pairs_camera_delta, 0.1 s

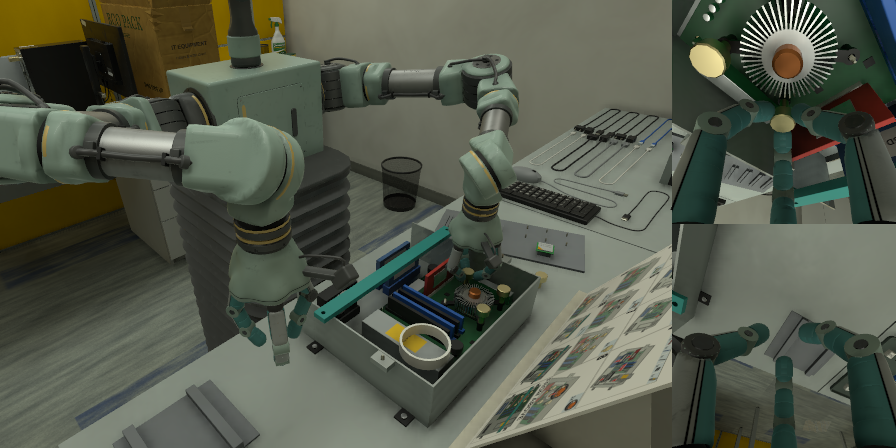R -73 144 549, 2 86 51, -71 38 -59, 32, tips 0 -24 146, 21 12 147, -21 12 147. L 258 92 858, 6 76 64, -83 40 -39, 18, tips 0 16 146, 16 -9 147, -14 -10 147. Base. Camera 587, -2 -86 -51

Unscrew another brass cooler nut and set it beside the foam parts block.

R: position x=+0 y=+0 z=+0 rotation rx=-0.1 ry=+0.0 rz=+0.1 grip=+1 thumb thumb_x=+0 thumb_y=+0 thumb_z=+0 index index_x=-1 index_y=+0 index_z=+0 middle middle_x=+0 middle_y=+0 middle_z=+0 | L: position x=+2 y=-1 z=+0 rotation rx=-2.2 ry=-26.4 rz=-23.0 grip=-15 thumb thumb_x=+0 thumb_y=-15 thumb_z=-7 index index_x=-21 index_y=+11 index_z=-13 middle middle_x=+19 middle_y=+14 middle_z=-12 | base forward=+0 left=+0 turn_left=+0.0
